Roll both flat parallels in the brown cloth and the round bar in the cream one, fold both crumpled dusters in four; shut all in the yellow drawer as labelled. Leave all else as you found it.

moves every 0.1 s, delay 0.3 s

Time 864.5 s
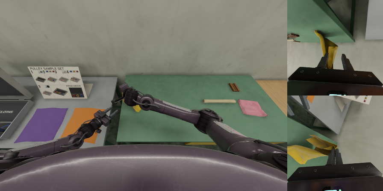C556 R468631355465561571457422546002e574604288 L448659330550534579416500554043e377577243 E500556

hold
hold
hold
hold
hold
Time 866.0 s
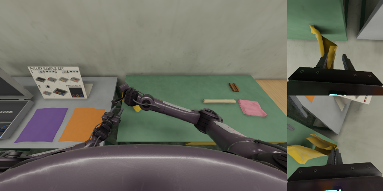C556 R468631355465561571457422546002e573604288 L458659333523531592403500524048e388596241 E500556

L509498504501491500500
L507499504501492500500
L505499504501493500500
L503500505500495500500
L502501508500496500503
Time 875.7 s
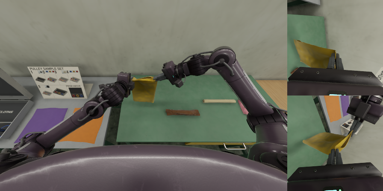C556 R517598347428564526438423516002e612582279 L484598350520547586507412546003e398602260 E500556

hold
hold
B500498500
B498494500
B496488500
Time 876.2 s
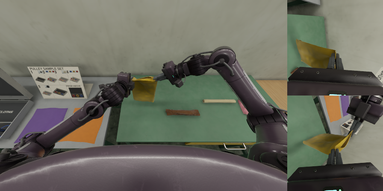C556 R517598347428564526438423516002e612582279 L484598350520547586507412546003e398602260 E500556

B494482500
B492476499
B489471499
B488466500
B486461500
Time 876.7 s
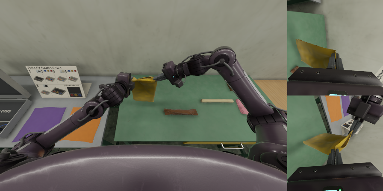C556 R517598347428564526438424516002e612582280 L485598349521547586507412546003e397602260 E500556

B485456499
B484452499
B482449499
B481445499
B480442499
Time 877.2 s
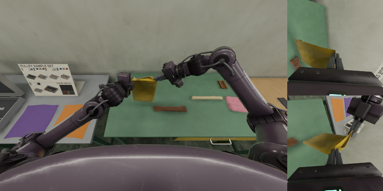C556 R517598347428564526438423516002e613582279 L484598350521546586507412546003e399602260 E500556

B479441500
B479439500
B479438499
B478437499
B478437499
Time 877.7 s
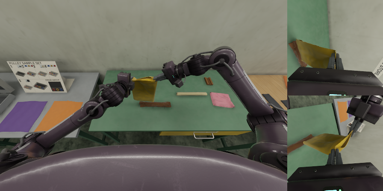C556 R517598347428564526438423516002e612582280 L484598350520547586507412546003e398602260 E500556

B478438499
B479439499
B480441499
B480443499
B481446500
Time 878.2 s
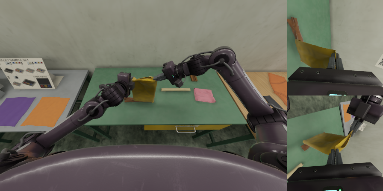C556 R517598347428564526438423516002e612582280 L484598350520547586508412546003e398602260 E500556

B483449500
B484453499
B485458499
B486462500
B488466500
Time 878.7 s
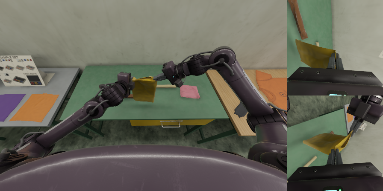C556 R516598347427564526438423516002e609582281 L484598350520547586508412546003e395602261 E500556

B490472500
B492478499
B495483499
B497489500
B498495501
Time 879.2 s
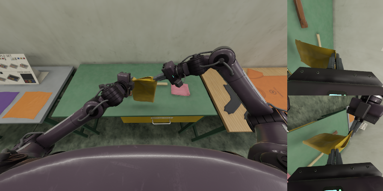C556 R516598347427564526438423516002e611582280 L484598350520547586508412546003e397602260 E500556

hold
hold
hold
hold
hold
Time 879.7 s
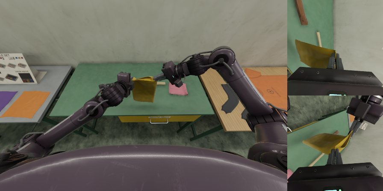C556 R516598347428564526438423516002e612582280 L484598350520547586507412546003e398602260 E500556

hold
hold
hold
hold
hold
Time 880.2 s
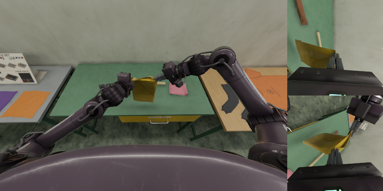C556 R517598347428564526438423516002e612582279 L484598350520547586507412546003e398602260 E500556

hold
hold
hold
hold
R500507493500498500500 L501507493500500501500
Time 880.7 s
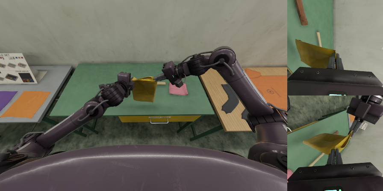C556 R517598347428564526438423516002e612582279 L484598350520547586507412546003e398602260 E500556

R500516488499496500500 L501515488499499502500
R500518487499496500500 L499517487498498502500
R501517489500497500500 L499516488
R501515490500498500500 L500515488499499501500
R501514490 L500514489499499502500
R501513491500499500500 L500514490
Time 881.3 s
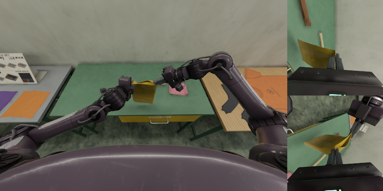C556 R517605343426564521437423513002e614584275 L484605345518549585508413548003e391590268 E500556

R501511492 L501513490498500501500
R500510493 L501511491
R500509493 L500511490498500500500
R500508493 L500509492
R500508494 L500509492499500501500
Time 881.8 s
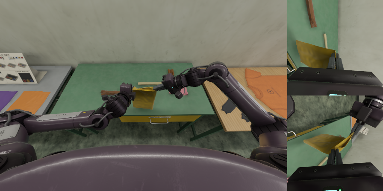C556 R517612339426564520437423513002e615586271 L484611342516551585509414550003e390582276 E500556

R500509495 L500508494
R500509497 L500509496
R500509500 L500510498
R500509503 L500510501
R500509507 L500510504499500500500
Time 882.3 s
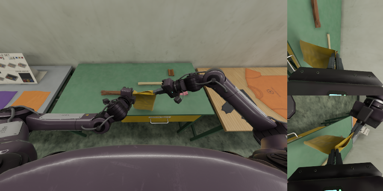C556 R517617337426564519437423513002e616587268 L484617339516553584510415552003e391580279 E500556

R500509508 L500510507
R500508509 L500509508
R500507510 L500507508501500500500
R500506511 L500506509
R500506511 L499506510501500499500
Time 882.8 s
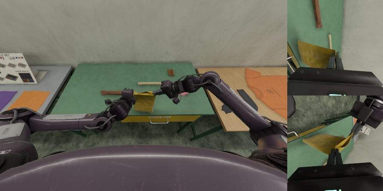C556 R517623341426564519437423513002e614589269 L484623343515553583510415552003e391583276 E500556

R500505511 L499506511502500499500
R499505512 L499506511
R500506513 L500506512501501500500
R500507513 L500507512501501500500
R500508512 L500508511501500500500
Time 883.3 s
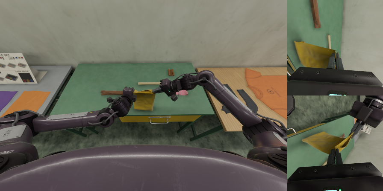C556 R517627348426564519437423513002e610591273 L484627350516551585509414550003e392585276 E500556

R500507512 L500508511501500500500
R500508512 L499508511501500500500
R500509511 L499509511501500500500
R500509512 L500509512
R500510512 L500510512501500500500
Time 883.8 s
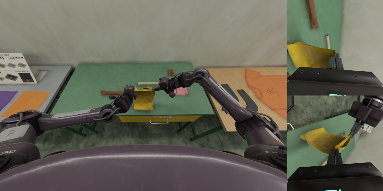C556 R517631355426564519437423513002e606592278 L484631357516550585509413549003e394587276 E500556

R500511512 L499511512
R500511512 L499511511
R500511512 L499511512501500500500e506501506
R500511513 L500512512
R500512513 L500512512
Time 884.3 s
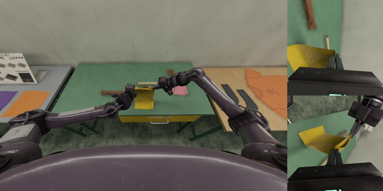C556 R517637363426564519437423513002e601592282 L484638365516549586509413548003e397590278 E500556

R500513513 L499512512
R500513513 L499512512
R499513512 L499513512501500500500
R500513512 L500514512
R500514512 L499514513
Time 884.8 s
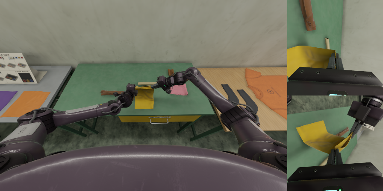C556 R516644370425564519437423513002e595592288 L483644372516548586509412547003e402591281 E500556

R500514513 L500514513
R500515513 L500515513
R500515513 L499515513
R500514512 L499514511
R500508507 L499509506
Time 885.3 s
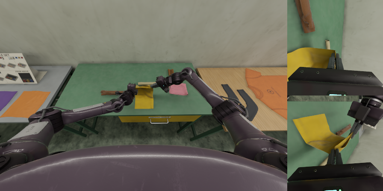C556 R516653378425564519437423513002e587590294 L484653380516547587509412546003e408594283 E500556

hold
hold
hold
hold
hold
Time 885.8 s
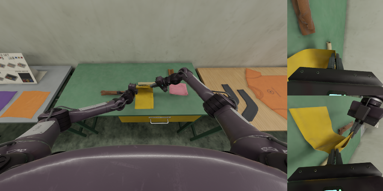C556 R516658382426564520437423513002e581588298 L483658384516547587509412546003e411596284 E500556

R499499498 L499499500
R498499497 L498499499
hold
R500498497 L499499498
hold
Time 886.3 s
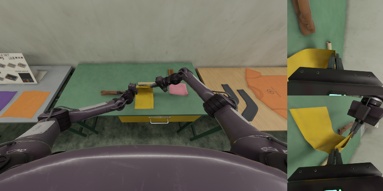C556 R516658382426564520437423513002e581589298 L483658384516547587509412546003e410596284 E500556

hold
hold
R502502495500500499500 L501502496499500500500
R504506492499500499500 L503505493498499500500
R504507491 L504506491497499501500
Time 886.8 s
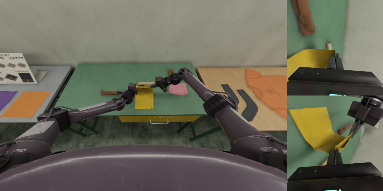C556 R516658382426564520437423513002e581589298 L483658384516547587509412547003e410596284 E500556

R504507490499500500500 L503506491497499501500
R503507490499500499500 L502506491497498500500
R502507490499500499500 L501506490497498500500
R501507489499500499500 L500506489497499501500
R500506488499500499500 L499507488497500501500
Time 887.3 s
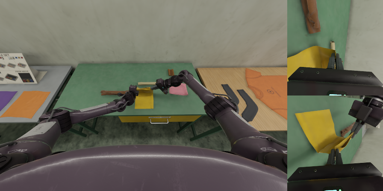C556 R518662378426565518437424514002e583591296 L484662381514552584508414551003e411597283 E500556

R500506487500500498500 L499507488
R500506486500499498500 L500506488498500500500
R501506486 L500506487497500501500
R500507487500499498500 L500507487496500501500
R500508487500499498500 L500508487496500501500
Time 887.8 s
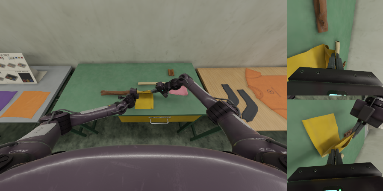C556 R518666372428567517435426515002e586594292 L485666375512556582508417555003e411599281 E500556

R500508486499499498500 L499508487497500500500
R500508486499498498500 L499509486497501500500e499500499
R500508485 L499509486496500501500e499500500
R500508486500498499500e503501497 L500508487496500501500
R501509487500498498500e502500499 L500508487496500501500
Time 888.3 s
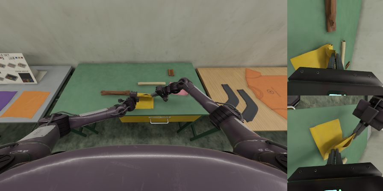C556 R518671365430570514432428514002e588597288 L485671367512562578509422561003e410599279 E500556

R501507489e500500499 L500508488496500500500
R500507488500499498500e500502498 L500508488497500500500
R500506489500498498500 L500507489497500501500
R500507489500498498500 L500506490497500501500
R500506490 L500505491497500500500
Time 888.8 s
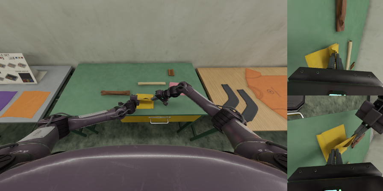C556 R518676359431571512430430512002e590598285 L485676361511567573510426567003e409600278 E500556

R501506491500499498500 L499506491497500500500
R501505492500498498500 L499506491497500501500
R500505491500498498500 L499505492497500501500
R500504492500498498500 L500504493
R501504493 L500504493498500500500
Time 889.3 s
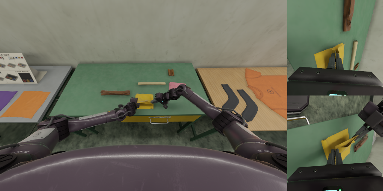C556 R518679355433573510428432511002e591599284 L485679357510571570511430570003e409601277 E500556

R501504493499499498500 L500504493498500500500
R500503493499498498500 L499503494498501500500
R500501496
L499500498499500500500
hold
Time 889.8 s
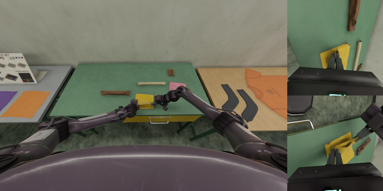C556 R518682351434575507425434509002e591600283 L485682354510574567511433573003e409602276 E500556

hold
R501491504501502501500 L500491504503500500500
R500483509501503502500 L499482509506500499500
R500480511501503503500 L499480511506500499500
R500481511501503503500 L499482512506500499500
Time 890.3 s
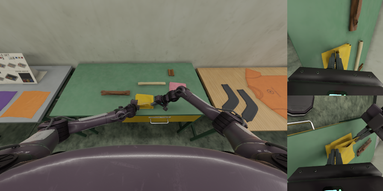C556 R518681352434575509426433510002e592600283 L485681355510573567511432572003e409602276 E500556

R500482512500503503500 L499483513506500499500
R500483513500502502500 L499484513506500499500
R500485514501502502500 L499485513505500499500
R499487514501502502500 L499486514505500499500
R500488515501502502500 L499487515505500499500
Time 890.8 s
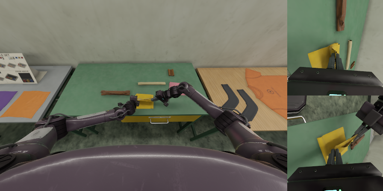C556 R518670360430571513431429513002e592598285 L485670363512564576510423563003e408599278 E500556

R500488517501502502500 L500488516505500499500
R500489518500501502500 L500489518505500499500
R500489520501501502500 L499490519505500499500
R500489521501501502500 L499490520505500499500
R499490521501501502500 L499490520505500500500
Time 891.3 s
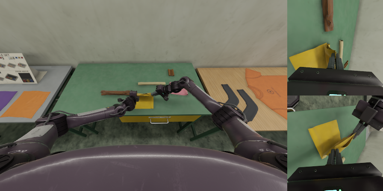C556 R518665369428568516434426515002e589595290 L485665371512558581508418557003e409598281 E500556

R499492520 L499491519504500500500
R500494519500501501500 L499493518503500499500
R500494517 L500494516e508497509
R499497514500501500500e464476523 L499496513502500500500
R499499512e459476520 L499499511
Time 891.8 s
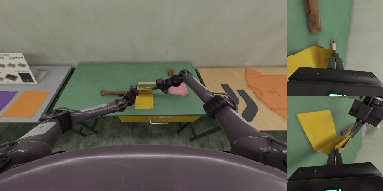C556 R518661383425564517437423515002e578587300 L485660384513551585507414550003e412597284 E500556

R501499512501501499500e466484512 L499502510
R502501511e477495504 L499503509
R502505508501501500500 L500505507
R502507506 L500507505
R501508501 L500508503
